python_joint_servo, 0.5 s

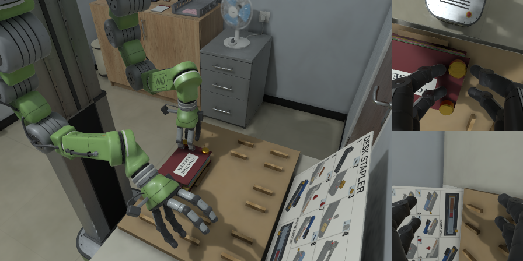R joints 2 -40 54 97 154 66 -20, 549 -241 1019, 81 -14 -57, -58 -10 -81, 114, tips 18 -65 147, 18 65 147, -18 65 147, -18 -65 146. L joints -23 -33 56 95 104 165 50, 352 85 948, 0 0 -100, -22 98 0, 33, tips 19 24 147, 18 -24 146, -18 -24 146, -18 24 146. Torso joints 781. Base. Camera 744 -540 1619, -39 66 -64, 87 49 -3
right.servo_j([0.030, -0.701, 0.947, 1.700, 2.684, 1.160, -0.354])
right.gripper.move(0.114)
right.move_thumb(0.018, -0.065, 0.147)
right.move_index(0.018, 0.065, 0.147)
right.move_middle(-0.018, 0.065, 0.147)
right.move_ring(-0.018, -0.065, 0.146)
left.servo_j([-0.395, -0.578, 0.980, 1.666, 1.824, 2.880, 0.870])
left.gripper.move(0.033)
left.move_thumb(0.019, 0.024, 0.147)
left.move_index(0.018, -0.024, 0.146)
left.move_middle(-0.018, -0.024, 0.146)
left.move_ring(-0.018, 0.024, 0.146)
torso.move(0.781)
base.move(0.000, 0.000, 0.000)

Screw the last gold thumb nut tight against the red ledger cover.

right.move_thumb(0.018, -0.066, 0.147)
right.move_index(0.018, 0.064, 0.147)
right.move_ring(-0.018, -0.066, 0.146)
left.servo_j([-0.368, -0.626, 0.946, 1.755, 1.810, 2.896, 2.047])
left.move_thumb(0.019, 0.025, 0.147)
left.move_middle(-0.018, -0.023, 0.146)
left.move_ring(-0.018, 0.024, 0.147)
